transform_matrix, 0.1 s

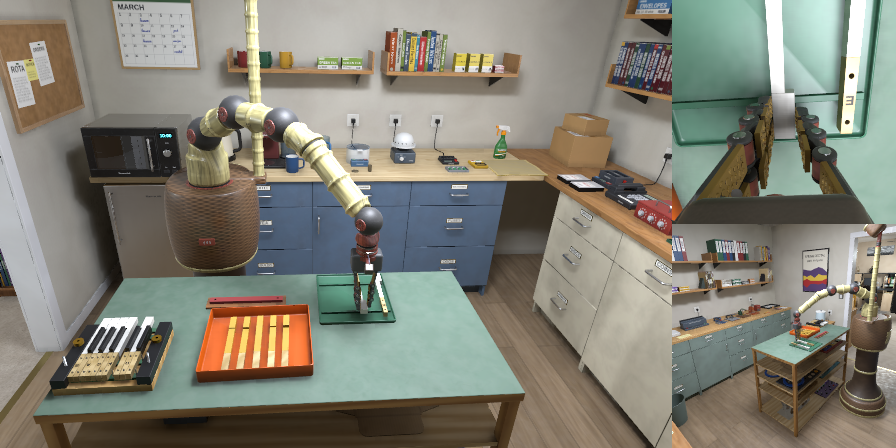R 591 549 55, 0 0 -100, 4 100 0, 21. Base. Camera 1715 334 853, -90 10 -42, 10 100 2
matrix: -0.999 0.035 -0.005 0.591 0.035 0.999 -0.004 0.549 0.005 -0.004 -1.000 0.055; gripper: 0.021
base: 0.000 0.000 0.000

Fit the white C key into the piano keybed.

matrix: -0.983 0.182 -0.006 0.593 0.182 0.983 -0.004 0.519 0.005 -0.005 -1.000 0.078; gripper: 0.012
